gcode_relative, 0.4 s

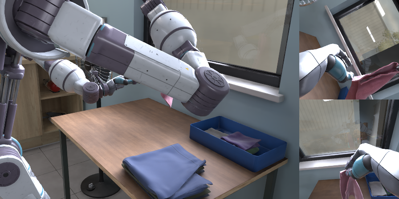R 666 63 479, 29 61 -74, 95 -26 16, 0, tips 19 45 153, 31 62 155, 6 64 155. L 592 192 257, 68 -72 15, -73 -69 1, 24, tips 22 -36 153, 30 -81 155, 6 -81 155. Base. Camera -205 -988 619, 56 77 -31, 81 -59 2

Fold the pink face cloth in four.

T1 G91 G1 X0.2 Y1.9 Z3.2 A0.1 B-0.1 C-4.4 S0.0
T2 G91 G1 X0.3 Y-11.5 Z-0.3 A0.5 B0.2 C1.0 S24.4
